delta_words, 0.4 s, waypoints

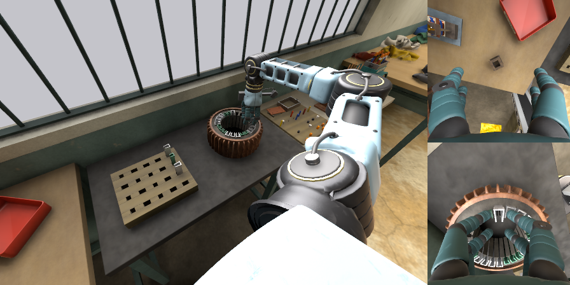R 146 467 581, 1 100 -4, 5 -4 -100, 25, tips 18 -20 131, 19 21 131, -19 18 131, -19 -19 131. L -539 305 -2, 0 100 0, 66 0 75, 112, tips 19 66 131, 19 -66 131, -19 -66 131, -19 66 131. Base. Head -49 46. Camera 592, 0 72 69, 100 0 0

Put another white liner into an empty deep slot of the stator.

R right 6 up 21 away 10 tipaway 4 tipleft 1 close 1t500500500i500499500m500501500r500499500 L right 0 tipaway 0 B500500500 E501500
